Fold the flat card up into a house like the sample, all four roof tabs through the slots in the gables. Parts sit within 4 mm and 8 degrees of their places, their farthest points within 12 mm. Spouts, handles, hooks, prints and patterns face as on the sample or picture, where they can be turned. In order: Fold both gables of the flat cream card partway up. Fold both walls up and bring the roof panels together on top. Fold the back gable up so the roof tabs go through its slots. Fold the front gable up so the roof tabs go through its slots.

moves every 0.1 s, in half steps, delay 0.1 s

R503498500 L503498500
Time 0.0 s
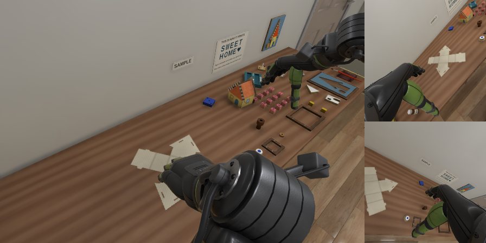C542 R574584382500600499461501592096t515488623i521606624m504606625r487607622l472604602e657558348 L513588301499600500540500408096t515512623i521394624m504394625r487393622l472396602e490580223

B503502502
R503498497 B512506506
L500498500 B524511512
B535516517
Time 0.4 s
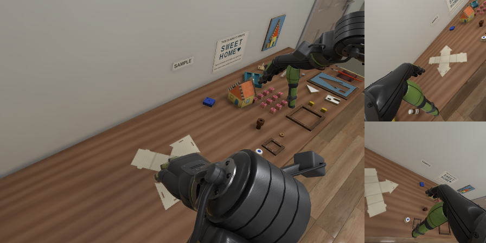C542 R571583382500600500459500591096t515488623i521606624m504606625r487607622l472604602e655558350 L510587302499600500541500409096t515512623i521394624m504394625r487393622l472396602e488580224

B544521522
B550524525
B553526527
B554526527
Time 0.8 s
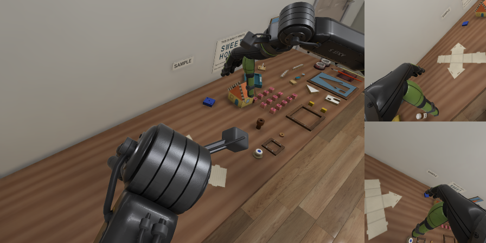C542 R543584394500600499453501588096t515488623i521606624m504606625r487607622l472604602e632558365 L488588309500600499548500412096t515512623i521394624m504394625r487393622l472396602e474580229

B552525526
B546523524
B539519520
B530514515
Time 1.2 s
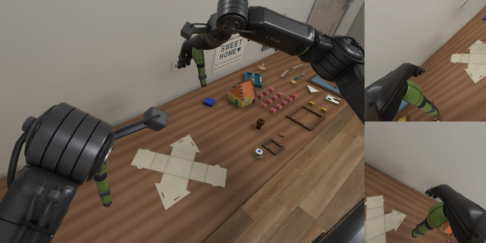C542 R512585403501600499446501584096t515488623i521606624m504606625r487607622l472604602e603558382 L464588314500600499554499416096t515512623i521394624m504394625r487393622l472396602e456580233

B519509510
hold
hold
hold
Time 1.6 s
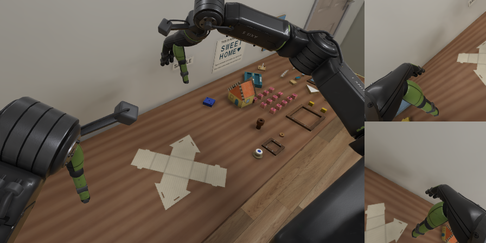C542 R503584405501600499444501583096t515488623i521606624m504606625r487607622l472604602e591558388 L457588315500600499556500417096t515512623i521394624m504394625r487393622l472396602e449579234

hold
hold
hold
hold
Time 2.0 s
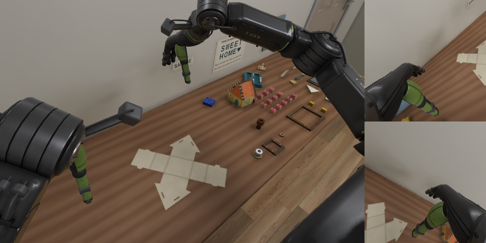C542 R503584405500600499444501583096t515488623i521606624m504606625r487607622l472604602e591558387 L457588315500600499556500417096t515512623i521394624m504394625r487393622l472396602e449580234

hold
hold
hold
E498502
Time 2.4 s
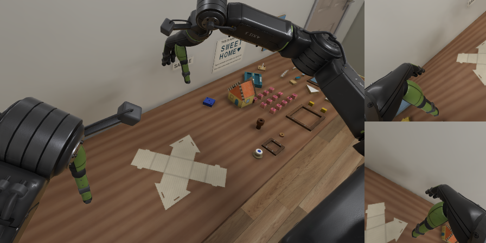C542 R503584405500600499444501583096t515488623i521606624m504606625r487607622l472604602e591558387 L458588315500600500556500417096t515512623i521394624m504394625r487393622l472396602e449580234

E481514
E453534
E426553
E415561
E426553
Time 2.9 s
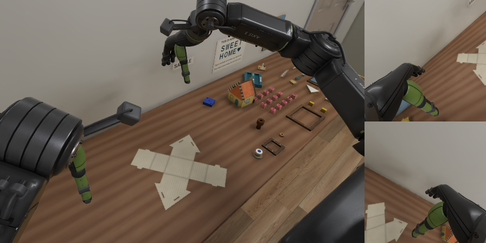C542 R503584405500600499444501583096t515488623i521606624m504606625r487607622l472604602e591558387 L457588315500600500556500417096t515512623i521394624m504394625r487393622l472396602e449580234

hold
hold
hold
hold
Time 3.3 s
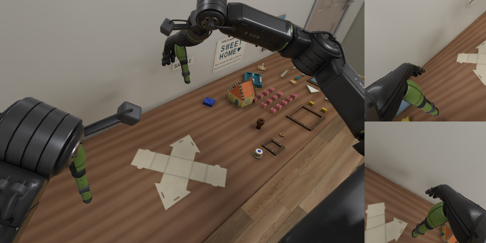C542 R503584405500600499444501583096t515488623i521606624m504606625r487607622l472604602e591558387 L458588315500600500556500417096t515512623i521394624m504394625r487393622l472396602e449580234

hold
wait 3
Li499500500m500510500r500504501
Li497500500m500534493r500524499l501512505
Li495500500m501555471r501557481l504543504
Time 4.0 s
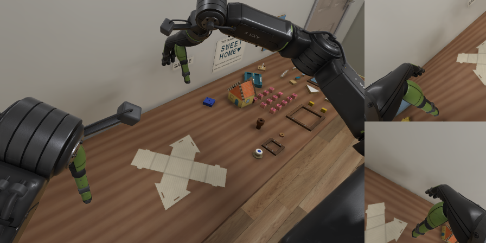C542 R503584405500600499444501583096t515488623i521606624m504606625r487607622l472604602e591558387 L457588315500600500556500417096t515512623i520394624m504401625r488396622l472396602e449580234

Li495500500m502548457r502559455l507562480
Lm502526462r503537450l505549456
Lm501507480r501511469l502521458
Lm500502493r501501490l500501476
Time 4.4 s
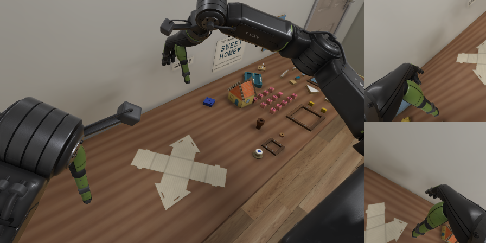C542 R503584405500600499444501583096t515488623i521606624m504606625r487607622l472604602e591558387 L458588315500600500556500417072t515512623i515395624m506456581r490460575l478462574e449580234

Lm500500495r500500498l501500495
Lr500499495l501499497
hold
Ri499500500m500490500r500497501 Ll500500498
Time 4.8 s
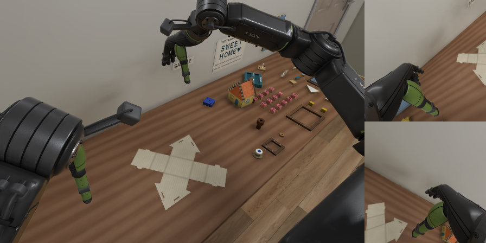C542 R503584405500600499444501583096t515488623i521606624m504606625r487607622l472604602e591558387 L457588315500600500556500417072t515512623i515395624m506456575r490460568l479461561e449580234

Ri497500500m500466493r500476499l501488505 Ll500500499
Ri495500500m501445471r501442481l505457504
Ri495500500m502452457r502441455l507438480
Rm501474462r503464451l505451456
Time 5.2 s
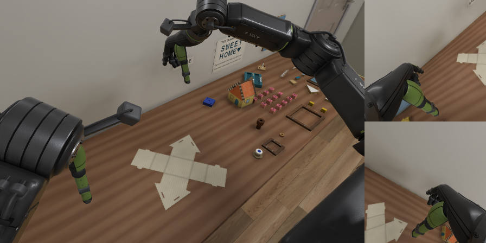C542 R503584405500600499444501583079t515488623i517605624m505558607r488561612l475573609e591558387 L457588315500600500556500417072t515512623i515395624m506456574r490460566l479461559e449580234

Rl503479459
Rm501498493
Rm501500495l500501492
Rr500500498
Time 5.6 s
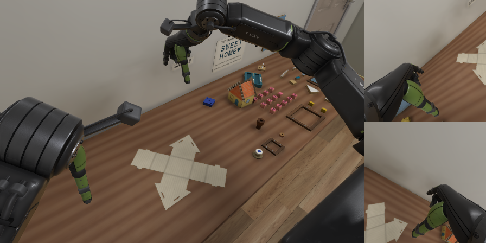C542 R503584405500600499444501583072t515488623i515605624m506543578r490540571l479538564e591558387 L458588315500600500556500417072t515512623i515395624m506456574r490460566l479461559e449580234

Rr500500498l500501497
Rr500500498
R502498497499500502500t500504501i500492501r500500497 L504498501t500496502i500508502
R498500484490496510500t500512501i500483498 L512498503500510500500t500488501i500517498
R492502468477494523500t500512501i500484496 L520498509500520500500t500487501i500516497
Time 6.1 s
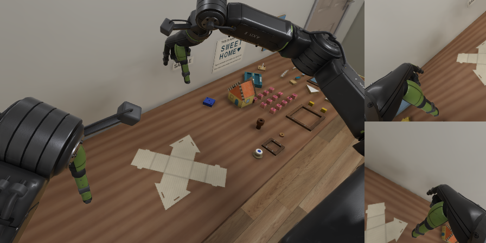C542 R503584404500600499444501583070t515489623i515603624m507544574r490540568l479539560e591558387 L458588315500600500556500417070t515512623i515397624m506456574r490460566l479461559e449580234

R485502451463492533500t500511499i500485486 L524498511500524500500t500488501i500513490
R481494436452490542500t500510493i501488485 L524500511500524500500i501512485
R484480424443490548500t500512486i501489489 L524502511500526500500i501511487
R492464419436492551500t501511484i502490496 L527502511501526498500t500500497i502510493
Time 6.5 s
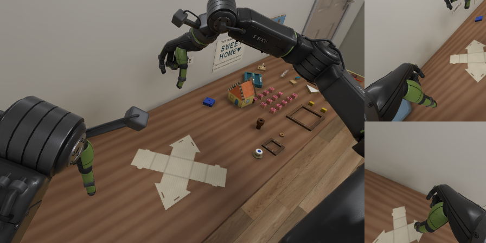C542 R499584393477594473439508579042t515505623i515580612m507544574r490540566l479539560e597566391 L462588317500600499542500409043t515496626i515419615m506456574r490460566l479461559e449580235

R503446425429496551500t501511488i502490499 L527502511503526499500t500496493i501509498
R513434431425498546500t501512495i501495500 L527504511502528501500t501490486i501505500
R522426442421498541500t501510498i500495500 L525506512500528500500t500489484i500505500
R529422454421498538500t500503500i500498500 L524506511500526500500t500490488i500504500
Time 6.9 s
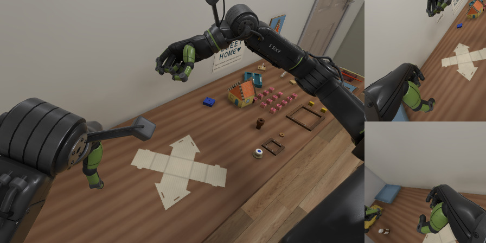C542 R497572375450554433431522569021t517520607i518568608m507544574r490540566l479539560e605580394 L467590320500600500522500402032t516490618i517431608m506456574r490460566l479461559e449581236

R535418466420496533500t500505498i501491496m500500498r500501498l500500498 L524508511500526500500t500491494
R540416476416496528500t500501500i500499500m499500500r500501500l501500500 L525508510501526498500t501490498i500502500
R541420489415494522500t501503500 L525510510501528498500t500497499i500502499
R542426499417492519500t500501500i500500501m500500501r500500501l500500501 L524510511500528500500t501494498i502510496m500500498r500500498l500500498
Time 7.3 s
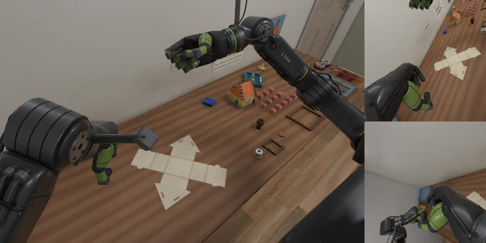C542 R504552367445492417422540548011t517527606i518562606m506544573r490541565l479539559e611593394 L472592322500600500501500400017t516477606i517434608m506456574r490460566l479461559e448583238

R538434511415490515500t501509497i502491496m500500498r500500498l500500498 L524512511500526500500t501498500i500501500m500500501r500499500l501500500
R534440521416488510500t500502500i500498500m501500500r500499500l500500499 L524514511500526500500t501497500m500500501r500500501l500500501
R529450529415486508500t500500501i499504501m500500501l500500501 L522514510500528500500t500498501i499495502m500500501r500500501
R522460535415482505500l500500501 L522516510501528498500
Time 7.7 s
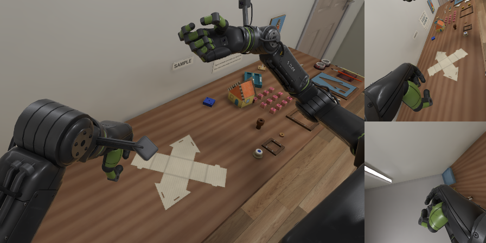C542 R512535370453437438415551512004t518532605i519559605m506543573r490540565l479539558e613602392 L477595325500600500480500402011t517473606i518437607m506457574r490460566l479461559e448585242

R515472542417480502500t500498501 L523516509501526498500
R507482546416480499500 L523518509500526500500
R498494552417480497500 L520520509500526500500
R494506559417480497500 L520520509500526500500
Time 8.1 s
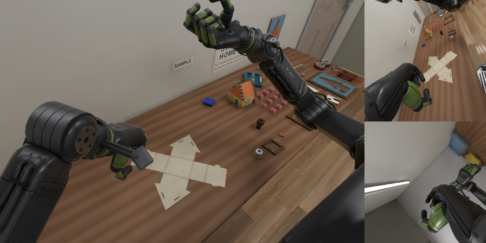C542 R515528381460410483416544468010t518529606i518565607m506543575r490540566l479539559e614608391 L481599327501600500460500408010t517471606i518435608m506457574r490460566l478461560e447588245

R488520564417480494500 L520520509500526500500e498510513
R483534571416482492500 L520522509502528501500
R481548574416486492500 L519522508503528499500
R477562576415490490500 L519524508501526498500
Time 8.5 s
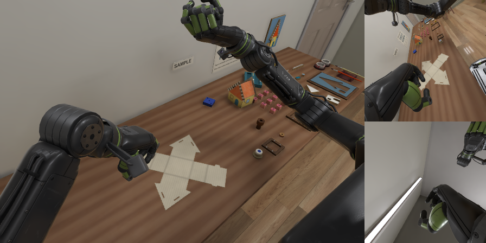C542 R512532398455418534424515436010t518529606i518565607m506543575r490540566l479539559e615609390 L485604330501600500442501419010t517471606i518435608m506457574r490460566l478461560e447590249

R477578576416492489500 L517526507500526500500
R478590575419496488500 L517526507500528500500
R482600573421500485500 L517526507500528500500
R486604563426504484500 L517528507500526500500
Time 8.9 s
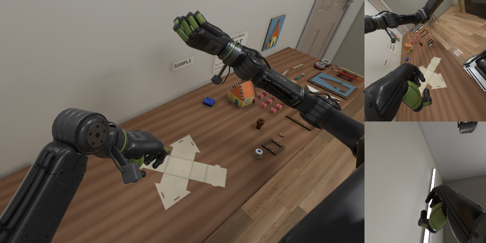C542 R506551417447458573428477435010t518529606i518565607m506543575r490540566l479539559e618607391 L489610332502600500426501433010t517471606i518435608m506457574r490460566l478461560e448594254

R492610555429508483500 L517528507500526500500
R497614547432508483500 L515528506502526501500
R502618540433510481500 L514530505502526501500
R508622532434512479500 L514532505500528500500
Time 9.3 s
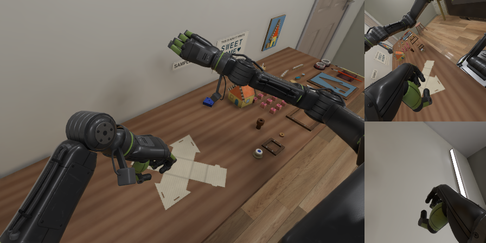C542 R504578430448510585421456457010t518529606i518565607m506543575r490540566l479539559e621603392 L492617333502600500414502450010t517471606i518435608m506457574r490460566l478461560e448598259

R513626521437514479500 L514532505500528500500
R517626511438514477500 L513532506500526500500
R522626500436514476500 L513534506500526500500
R524622490436514476500 L511534505500528500500
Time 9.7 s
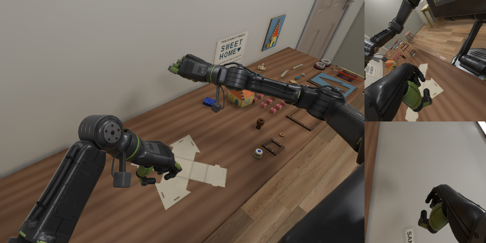C542 R507609435462557573411456488010t518529606i518565607m506543575r490540566l479539559e621601393 L495625335502600500405502469010t517471606i518435608m506457574r490460566l478461560e450603264

R525610478441512477500 L512534503500528500500
R525600471445510477500 L512536503502526501500
R524586465449508480500 L511544502502526501500
R521574459452506482500 L509552504500528500500e511518520
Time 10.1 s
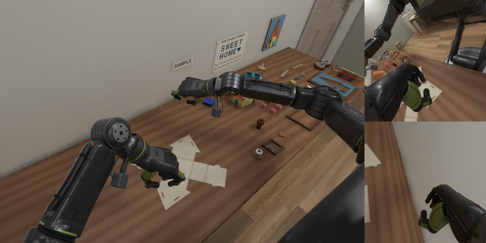C542 R513635430481589542405473514010t518529606i518565607m506543575r490540566l479539559e620601393 L497633336502600500401502489010t517471606i518435608m506457574r490460566l478461560e452607270

R518562456458504484500 L508560503500528500500
R514552459461502486500 L506564502500526500500
R512536465471502490500 L506558502501522498500
R509524472478502493500 L504550501502520501500
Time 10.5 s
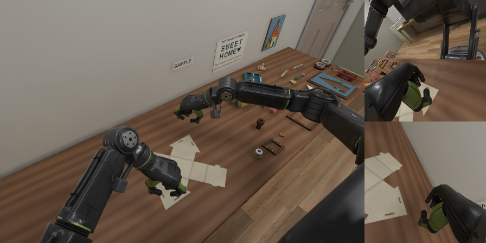C542 R517651420494599511403492523010t518529606i518565607m506543575r490540566l479539559e617603392 L499646337502600499401502510010t517471606i518435608m506457574r490460566l478461560e455612274

R502522475488500497500 L506542499502516501500
R496522478 L503534499500512500500
R496514485 L503518499500508500500
L501506498
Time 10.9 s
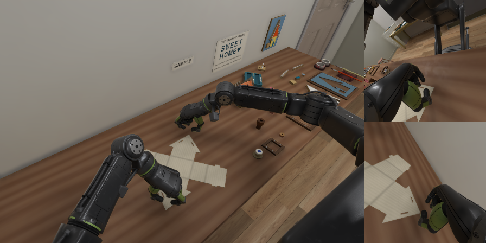C542 R518657414497600500403497524010t518529606i518565607m506543575r490540566l479539559e616606391 L499656338503600499403503523010t517471606i518435608m506457574r490460566l478461560e458616276

hold
hold
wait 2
R503496499 L501496498
L501494498
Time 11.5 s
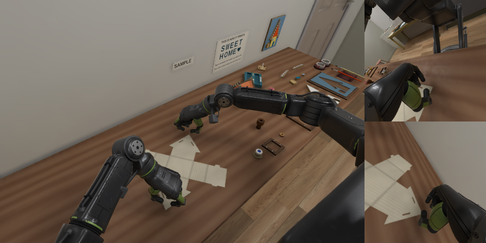C542 R518657413497600501403497524010t518529606i518565607m506543575r490540566l479539559e616606391 L499657338502600499403503524010t517471606i518435608m506457574r490460566l478461560e458616277

hold
hold
hold
R503504502 L501506498
R510518510 L502520497
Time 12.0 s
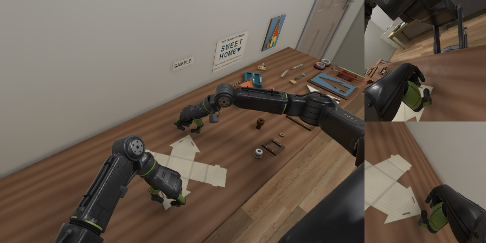C542 R518657414497600501403497524010t518529606i518565607m506543575r490540566l479539559e617606391 L500657337502600499403503524010t517471606i518435608m506457574r490460566l478461560e458616277

R513528513 L502528494
R509528511 L500528493
R504518505500500500500 L499520494
L499510497
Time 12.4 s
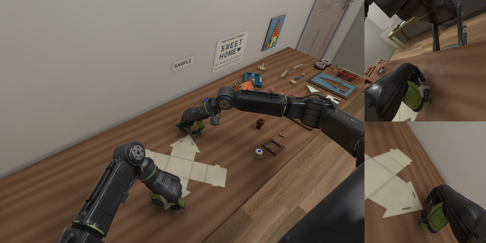C542 R520662416497600501403497524010t518529606i518565607m506543575r490540566l479539559e617608391 L500662337502600499403503524010t517471606i518435608m506457574r490460566l478461560e459618275

R499500497 L499504497502502501500
R499500497 L501502498
R501500496 L502500501
R501500496 L502500504
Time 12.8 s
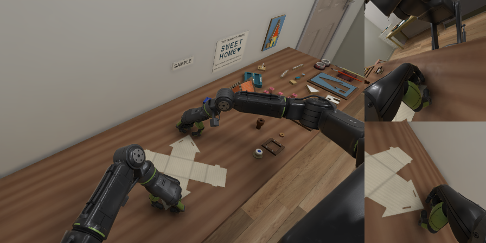C542 R520664416497600501403497524010t518529606i518565607m506543575r490540566l479539559e617609390 L499664336502600500403502525010t517471606i518435608m506457574r490460566l478461560e459619275

R500500493 L503500507
R498502489 L504500508
R496502488 L503500509
R496500488 L504500512
